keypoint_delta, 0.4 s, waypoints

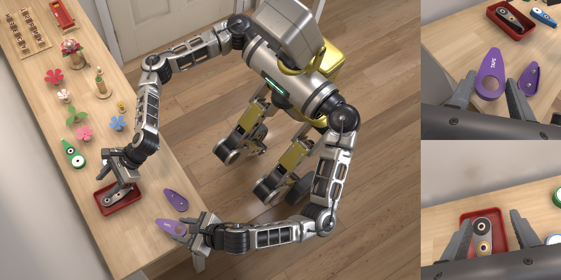R -304 1202 453, -65 67 -37, -50 -1 87, 56. L -75 1201 321, -73 62 30, 38 0 93, 44. Base. Camera 1272, 1 89 45, 100 -1 0

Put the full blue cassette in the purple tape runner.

R497506616503495492497496489 L500500500496500491504500510 B500500500
